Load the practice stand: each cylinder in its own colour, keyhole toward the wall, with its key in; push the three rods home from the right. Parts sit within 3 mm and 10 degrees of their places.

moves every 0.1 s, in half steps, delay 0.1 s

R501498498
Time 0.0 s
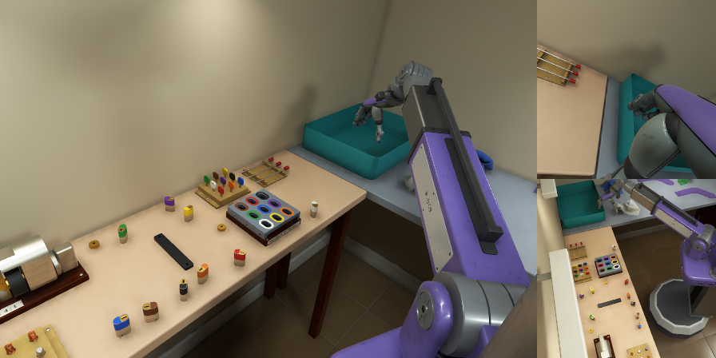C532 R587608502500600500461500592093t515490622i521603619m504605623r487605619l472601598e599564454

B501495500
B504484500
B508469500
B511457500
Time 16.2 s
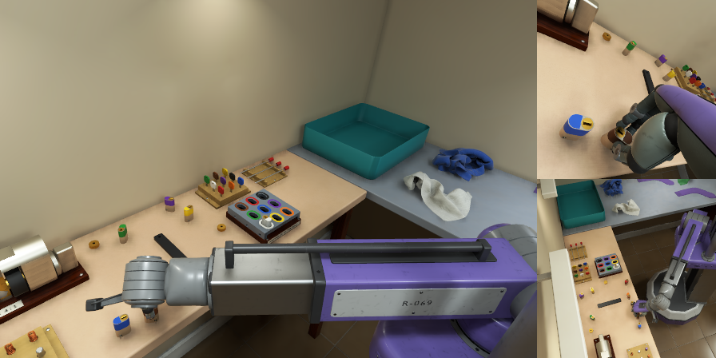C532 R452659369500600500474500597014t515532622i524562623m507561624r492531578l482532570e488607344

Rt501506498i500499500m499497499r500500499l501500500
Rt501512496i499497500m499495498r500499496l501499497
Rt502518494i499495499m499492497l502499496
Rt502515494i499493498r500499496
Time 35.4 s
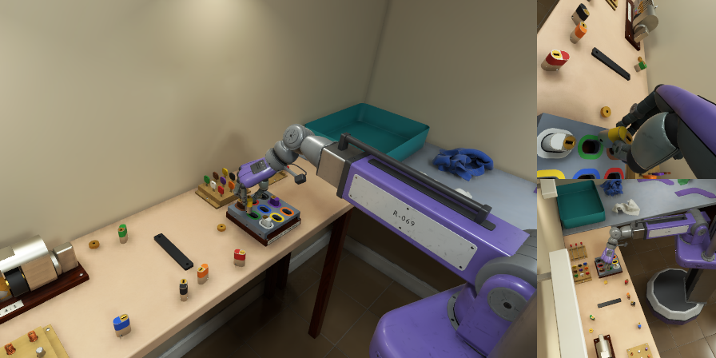C532 R505643450488596525410500456012t515534622i524561623m507560623r492528565l483531557e550595433

R603498495496434498500
R573514496496454498500
R539520499498476499500
R519512499499490497500
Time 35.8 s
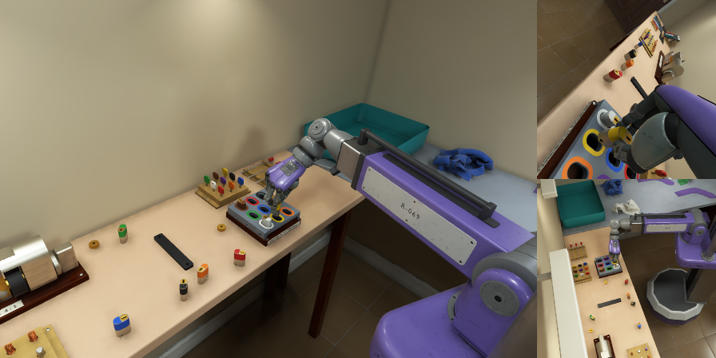C532 R520645449480596519430500429012t515534622i524561623m507560623r492528565l483531557e560596440

hold
hold
hold
R501502503495500502500
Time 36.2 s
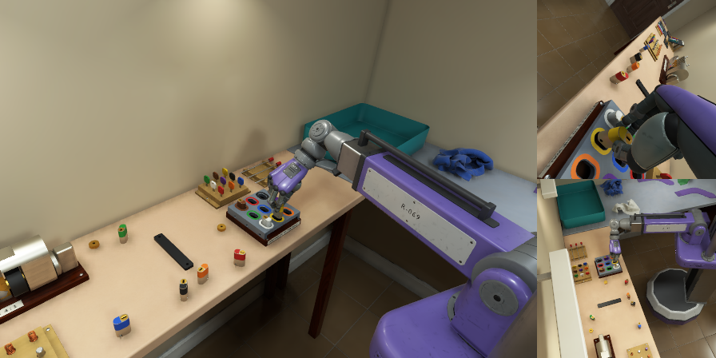C532 R521646449481596519431501428012t515534622i524561623m507560623r492528565l483531557e560597441

R501506507491500504500
R501512507493500505500
R504516502
R503520499
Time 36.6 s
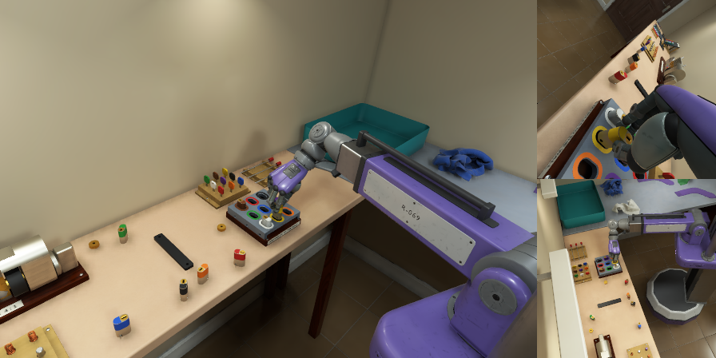C532 R520648450479597514431496428012t515534622i524561623m507560623r492528565l483531557e560600444

R503522499
R501520498
R501516498
R503510499
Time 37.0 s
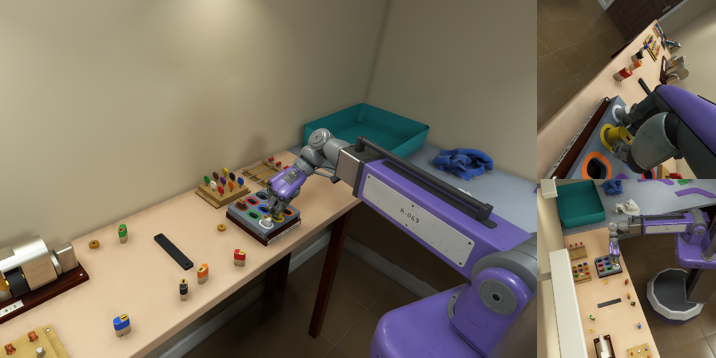C532 R520653450479597514431496428012t515534622i524561623m507560623r492528565l483531557e560604443

hold
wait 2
Rt501508497i500496499m500496498
R502500501t499500500i500499500m500501500r500500499
Rt500499500i500501500r501500500
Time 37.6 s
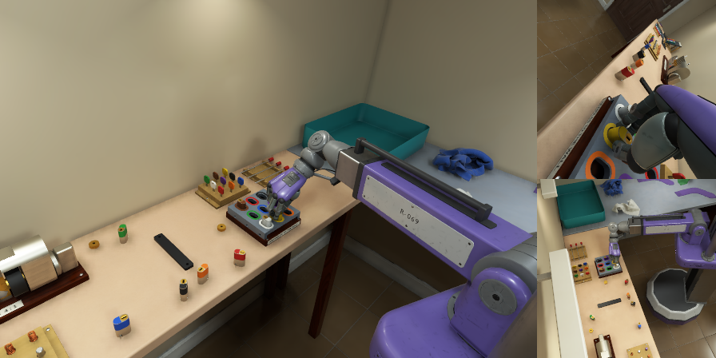C532 R520654450479597514431496428013t515533622i524562623m507561623r492528565l483531557e560604444

Rr499500500
Rt500499500i500501500m500500499r499500500
R501494498t500499500i500501500m500501500
R501472498t500495500i500508501m500505500
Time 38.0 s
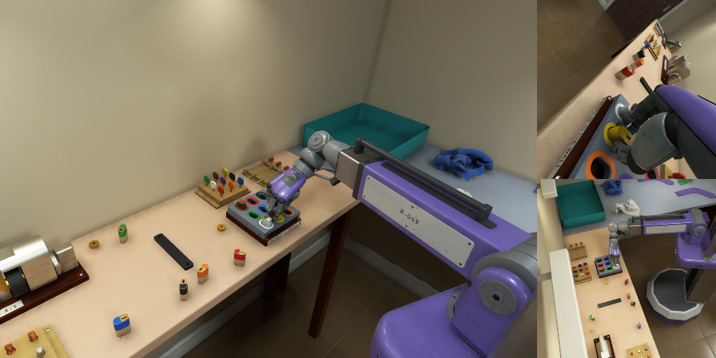C532 R520654450479597514431496428016t515532622i524563623m507562623r492528565l483531557e560604444

R494450490500506500500t500494500i500509500m500507500r500500503l499501504
R467452459499530497500i500506500r500503506l500500506
R436470429499554497500i500501500r500502508l500500510
R403492422497568496500i500498499r500501506l500500506
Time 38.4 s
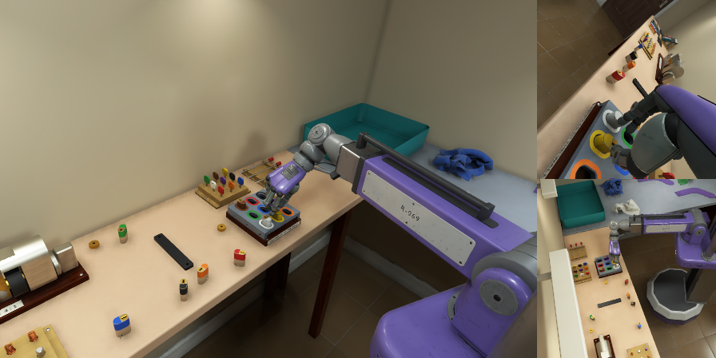C532 R516646445483597517422497437028t515526622i524571624m507569623r492529570l482532561e557597433

R384506432496572498500r500500505
R377514433498574499500r500501503l500500504
R382514424498572499500r500501503l500501505
R394514406497570501500
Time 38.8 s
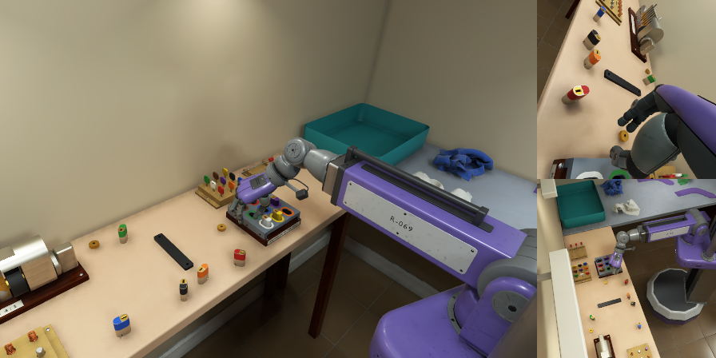C532 R494648431495598521402499482028t515526622i524569623m507569623r492530576l482531567e539599410

R411516392497570501500
R433516380497572501500
R455514382496570503500
R476512403498558504500
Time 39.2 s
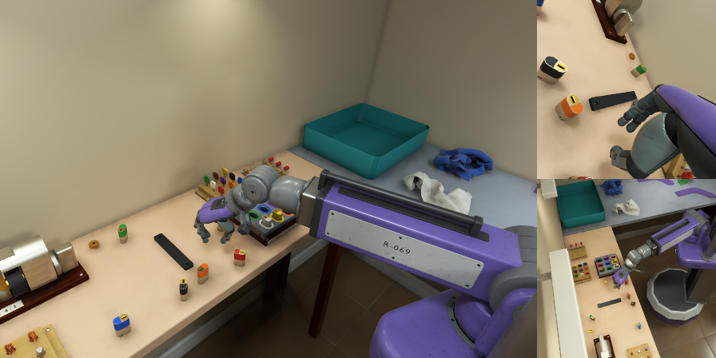C532 R477651410506598518405500531028t515526622i524569623m507569623r492531578l482532570e524601383

R490508431498542504500
R499504463499522502500
hold
hold
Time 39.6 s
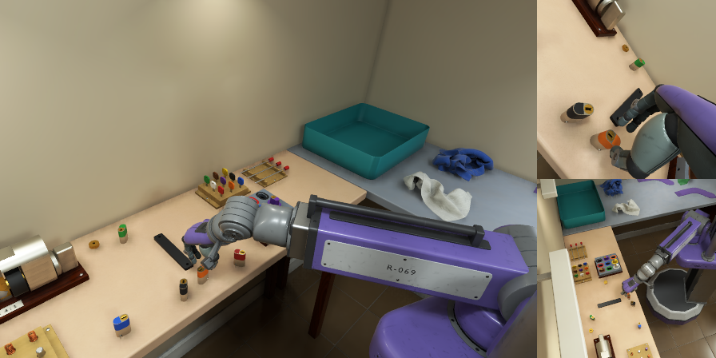C532 R475653397509598516415499553028t515526622i524569623m507569623r492531578l482532570e521602372

R502498501498500499500
hold
hold
R501514503500504500500t500503500i500498500m500497500
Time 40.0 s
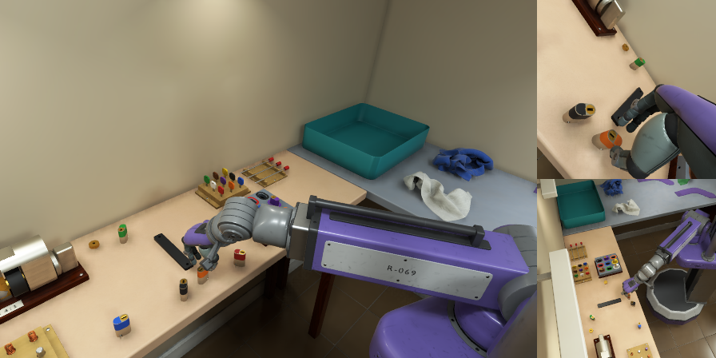C532 R475653397509598515415500553028t515526622i524569623m507569623r492531578l482532570e521602372

R500528504498506499500t500505500i500496500m500495500
R501532503498506499500
R502522501t500504500i500496500m500495500
R502512501t500504500i500496500m500495500
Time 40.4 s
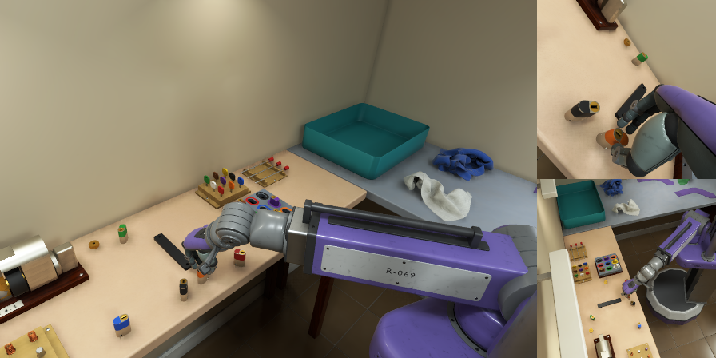C532 R475658398510599514417501556020t515530622i524565623m507565623r492531578l482532570e520606372

R502504501i500496500m500495500
Rt500504500i500496499m500495500
Rt500499500i500496499m499500500
Rt500505499i499498500m499497499
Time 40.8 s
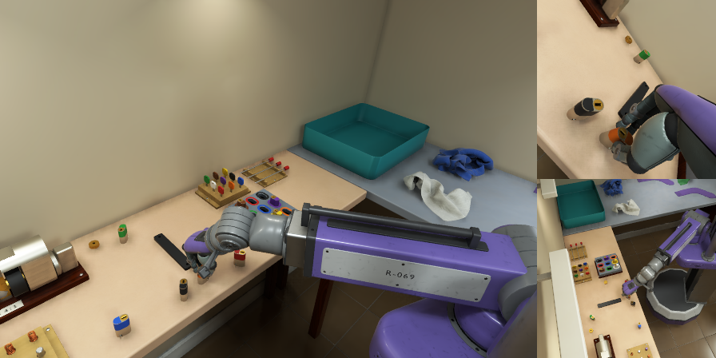C532 R475659398510598514417501556014t515532622i524561622m507561624r492531578l482532570e519607372

Rt501511496i499497499m499495497r500499496l501499497
Rt502517494i498495499m500492497
Ri499494498r500499496l502499496
Rt501514495i499493499m500492497r500499496l502500496
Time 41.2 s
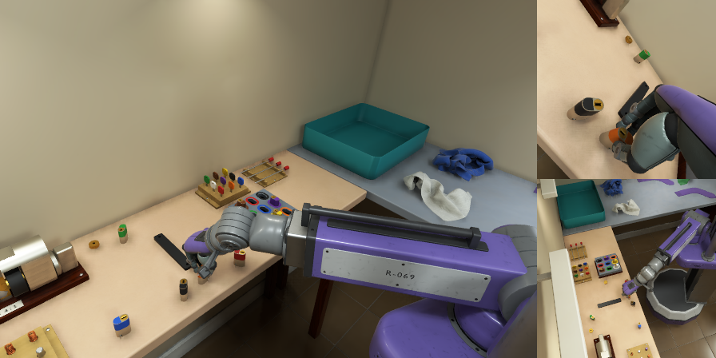C532 R475659398510598514417501556012t516534622i523562623m506561623r492530575l482531567e520607372

Ri499492498r500499496l502500496
Rr500499496l501499496
Rr500499496l501499496
R501498503
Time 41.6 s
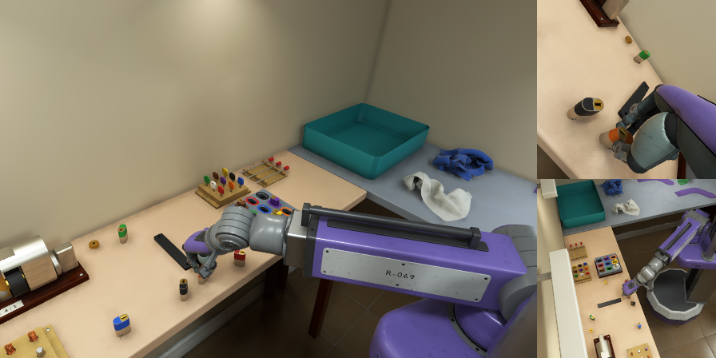C532 R475659398510598514417501556012t515534622i524561623m507560623r492529571l484530562e520607372

Rr500499496l500500497
Ri499494499r500499496
hold
Rr500500496l500501498
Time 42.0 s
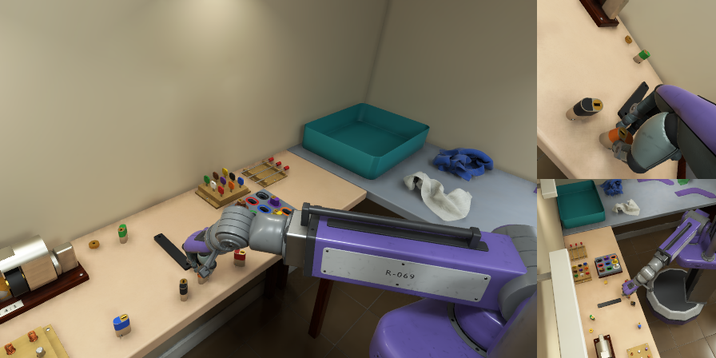C532 R475659398510598514417501556012t515534622i524561623m507560623r492528567l483530558e519607373

R504484502
R506458506500504500500
R524442527500522500500
R551440557500548500500r500501498
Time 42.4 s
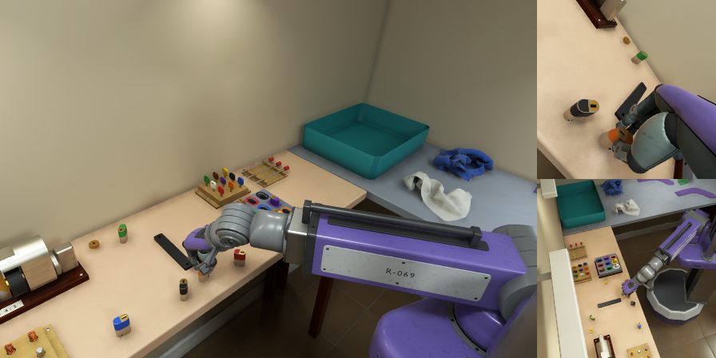C532 R476654399511598514419501558012t515534622i524561623m507560623r492528565l483531556e520602373

R573454583500568500500
R584466596500578500500
R587474600502582501500
R589476601501584498500
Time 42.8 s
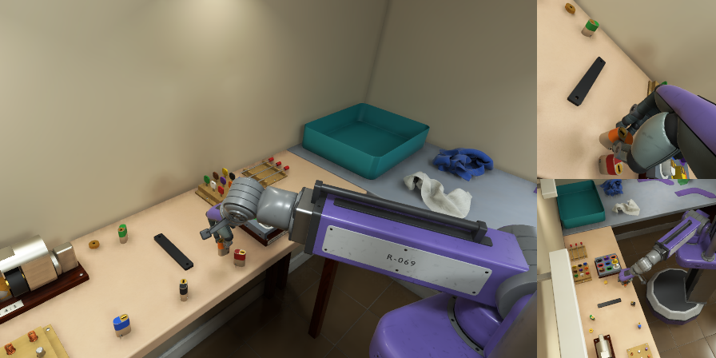C532 R492645417515599506460501592012t515534622i524561623m507560623r492529564l483531556e523596382

R589476601501584498500
R590476602501584498500
R590476602502584496500
R589478601502582496500
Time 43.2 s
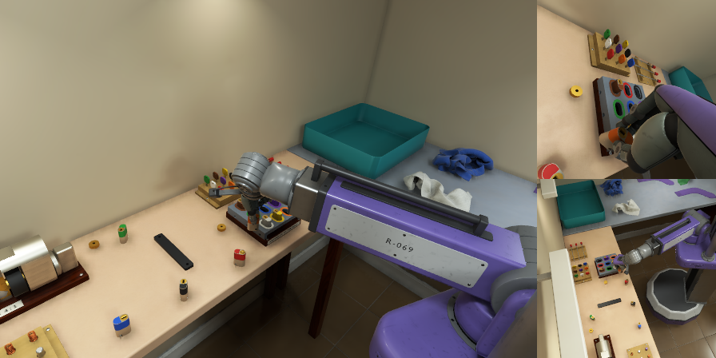C532 R508641434516599497509501600012t515534622i524561623m507560623r492529564l483531556e523592399

R587484600501582498500
R586498597501580498500
R571516579501566498500
R544536549501540498500
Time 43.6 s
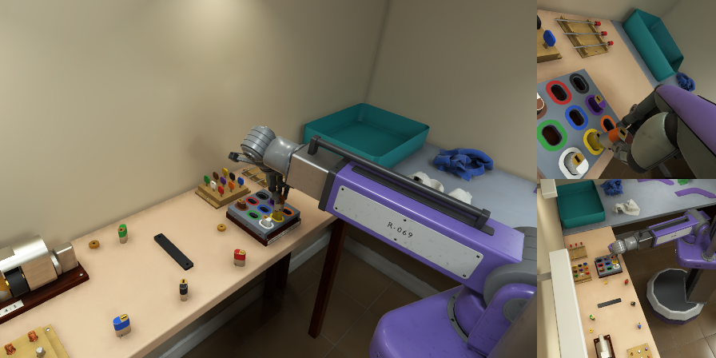C532 R525640453513599489560501580012t515534622i524561623m507560623r492529564l483531556e525591422

R523538521501518498500
R508522507
hold
R503498499
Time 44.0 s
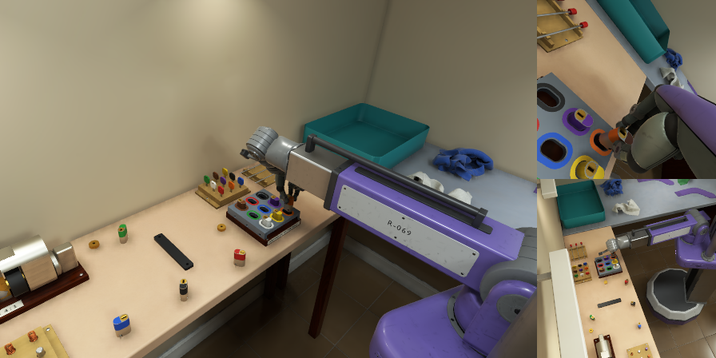C532 R528646458512598487570501572012t515534622i524561623m507560623r492529564l483531556e525596425

hold
R503498499
hold
R500500500503498499500
R496502498505496496500
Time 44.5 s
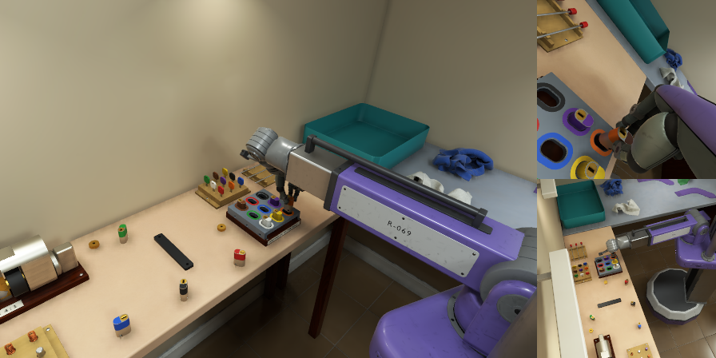C532 R529646458512598488570500572012t515534622i524561623m507560623r492529564l483531556e525596425

R497508496505494496500
R499514497
R503518499
R502520501
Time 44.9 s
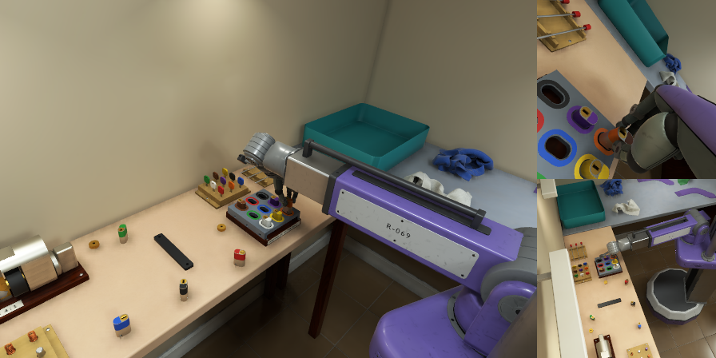C532 R528648457515598490567497574012t515534622i524561623m507560623r492529564l483531556e524599423

R503522499t500514494m499492496
R503520499
R503512499
R502504501
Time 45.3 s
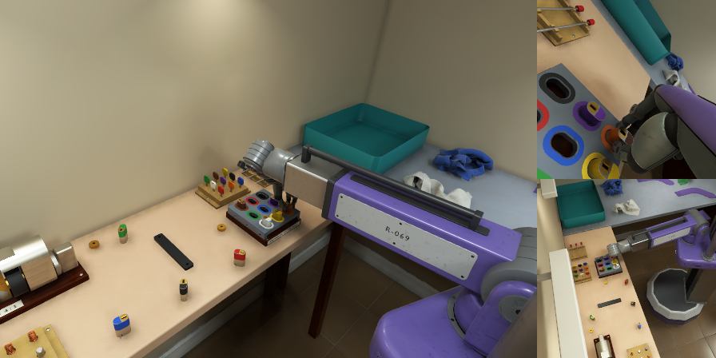C532 R528653457515598490567497574012t515534621i524561623m506560623r492529564l483531556e524603423

hold
R503498499
hold
hold
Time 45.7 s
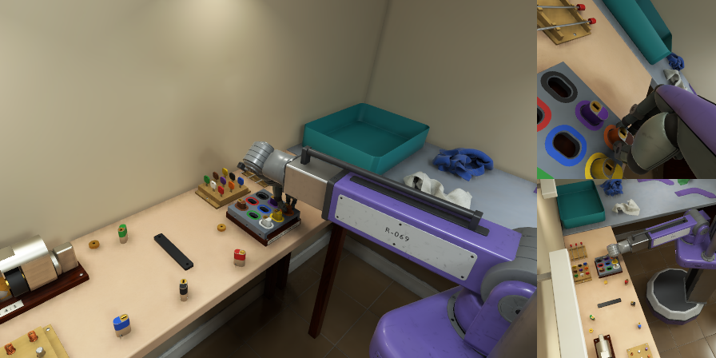C532 R528653458515598490568497574012t515534621i524561623m506560623r492529564l483531556e524603424

hold
R503500499t500507498i500497500m500496499
Rt500499500i500499500m500499500r500500501
Ri500501500m500501500r500500501
Rr500500499
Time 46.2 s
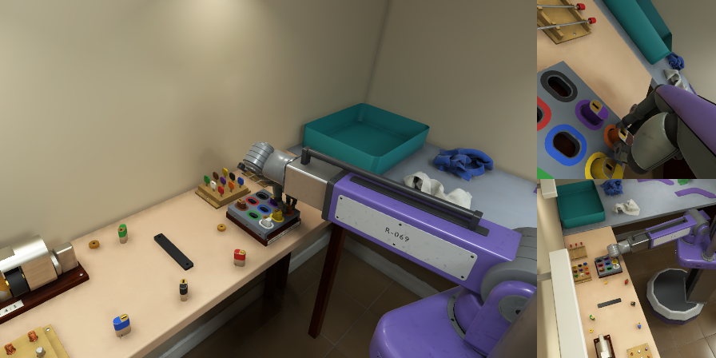C532 R528654458515598490568497574014t515532622i524561623m506561623r492529565l483531556e524603424

Rt500500499i500502500m500501499r500500499
R503494499t500499499m500501499
R501474498t500495500i500505500m500506500r500500501
R497452494500498500500t500494500i500507500m500507500r499500503l500500502
R477442467500488500500t500496501r499501510l499500507
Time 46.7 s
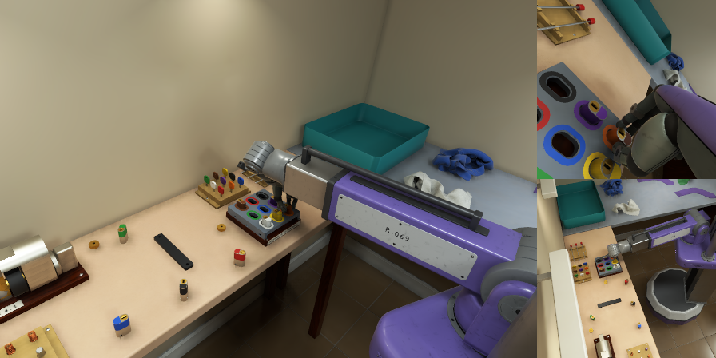C532 R528651457515598490568497574021t515529621i524565623m506565623r493529565l483531556e524600423

R455452432496476498500i500503500l499500510
R435480406496468495500l500500506
R428508395496462495500r500502505l500501507
R425522391495460497500l500501506
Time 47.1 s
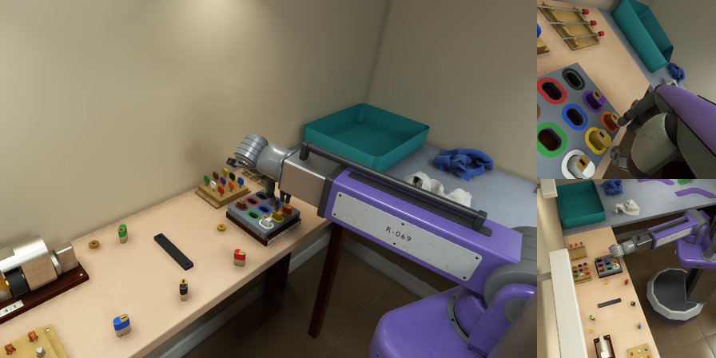C532 R518644443518598492554497584028t514526622i524569623m506569623r492530574l482531565e517596406

R424524388493460496500
R427526392493462496500
R430526398496464495500
R446526423495472497500
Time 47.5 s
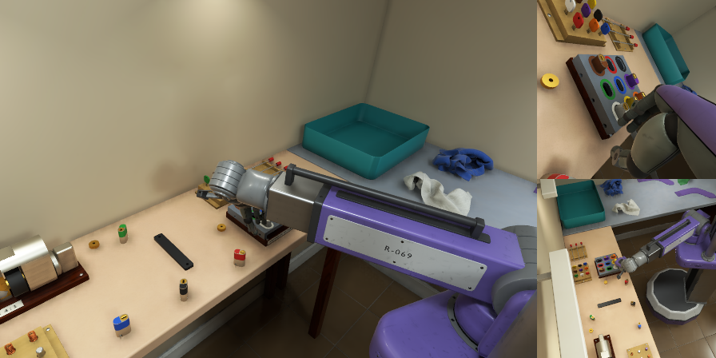C532 R503649422524597494529499596028t514526622i524569623m506569623r492531578l482532570e509600386

R463526446496482498500
R484516475497490501500
R496506491
hold
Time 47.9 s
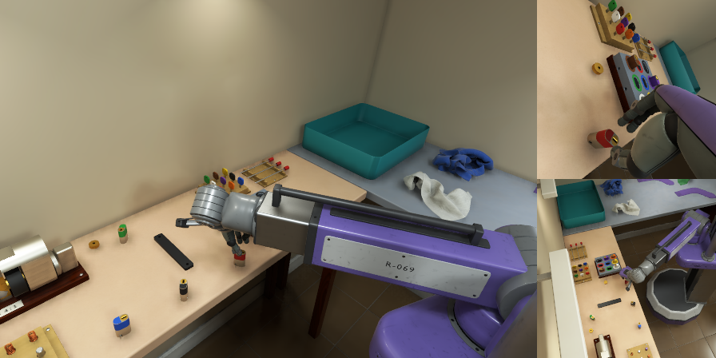C532 R496653413526597496518499598028t514526622i524569623m506569623r492531578l482532570e506603380

hold
R502498501
R501506503t501504500i500494499m500497500
R501520503498502499500t501505500i500492499m500496500
R501528503m500496500
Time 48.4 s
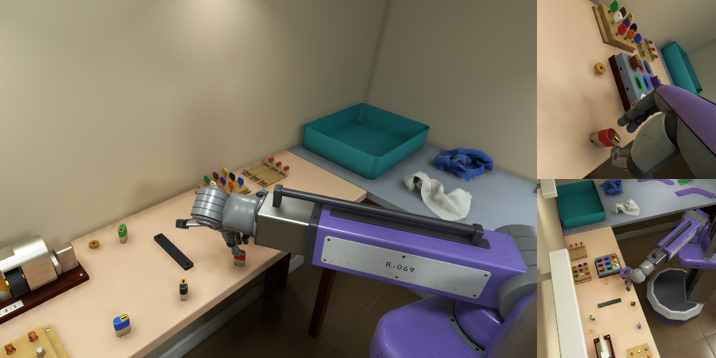C532 R496655413526597495518500598022t515529622i524565623m506567623r492531578l482532570e506604380

R502526501t500504500m500496500
R502518501t500504500i500503500m500496500
Rt500504500m500496500
Rt500499500m500496500
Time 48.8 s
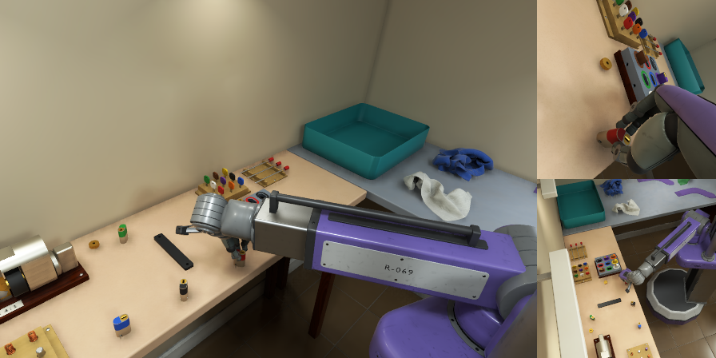C532 R496659413526596495518500598016t515532622i524563623m506563623r492531578l482532570e506607381

Rt500501499m501500500
Rt501507498i499498500m500498499r500499499l501500499
Rt501514495i499495499m500496498r500499496l501500497
Rt501515495i499493499m499493497l502499496
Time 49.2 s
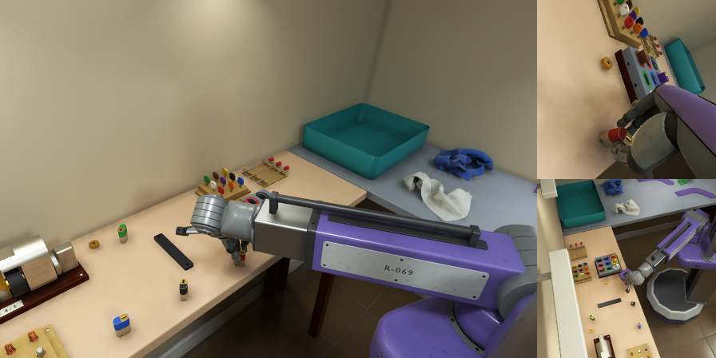C532 R496659413526596495518500598015t516534622i524564623m506562623r492531578l482532570e506607381

Rr500499496l502499496
Rm499492497r500499496l502499496
R502494501r500499496l501499496
R503476504500494500500r500499496l501499496
